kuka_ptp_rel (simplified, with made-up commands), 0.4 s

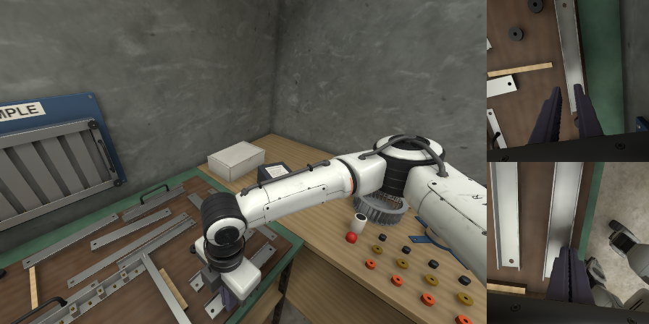R joints 91 23 -101 113 86 -80 150, 364 -51 31, 0 0 -100, -87 -50 0, 1. L joints 106 56 -121 46 109 -84 106, 523 574 105, 1 0 -100, 88 48 1, 20. Torso joints 401. Base. Camera 157 -25 514, 82 -24 -52, -28 -96 0

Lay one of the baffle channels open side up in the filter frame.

R: PTP_REL {A1 3.52, A2 -5.59, A3 5.46, A4 -2.58, A5 6.13, A6 -4.54, A7 -17.25}
R: GRIP(0.0)
L: PTP_REL {A1 -0.10, A2 -0.12, A3 0.02, A4 -0.22, A5 0.06, A6 -0.02, A7 -0.09}
